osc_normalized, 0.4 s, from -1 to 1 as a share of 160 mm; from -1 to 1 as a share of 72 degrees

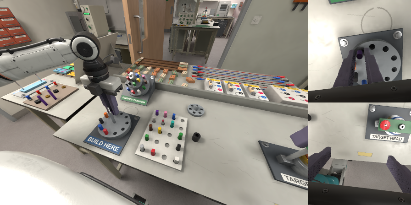R 334 -262 203, 0 0 -100, 0 -100 0, 128. L 366 309 47, 0 0 -100, 5 -100 0, 21. Base. Head 21 43. Camera 147 30 383, 68 27 -68, 36 -93 0

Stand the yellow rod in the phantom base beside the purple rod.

[0.000, 0.000, 0.000, 0.000, 0.000, 0.000, -1.00, -0.001, -0.014, 0.162, 0.000, 0.000, 0.000, 0.68, 0.000, 0.000, 0.000, 0.000, 0.000]
